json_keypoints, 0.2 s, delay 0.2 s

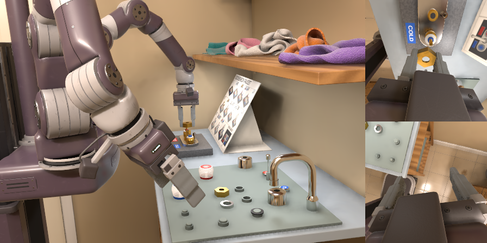R 276 -393 187, 50 23 -83, 43 -90 1, 94. L 390 382 123, -1 -1 -100, 99 -14 0, 35. Base. Camera 230 -970 423, 10 97 -21, 99 -12 -6
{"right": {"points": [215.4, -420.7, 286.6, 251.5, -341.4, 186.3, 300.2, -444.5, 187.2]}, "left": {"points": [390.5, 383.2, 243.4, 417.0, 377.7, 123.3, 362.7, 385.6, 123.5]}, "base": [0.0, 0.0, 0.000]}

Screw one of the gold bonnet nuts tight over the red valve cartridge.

{"right": {"points": [215.8, -420.4, 286.6, 251.8, -341.1, 186.3, 300.5, -444.2, 187.1]}, "left": {"points": [397.4, 475.4, 246.5, 418.5, 478.0, 126.5, 375.8, 471.9, 126.6]}, "base": [0.1, 0.0, 0.000]}
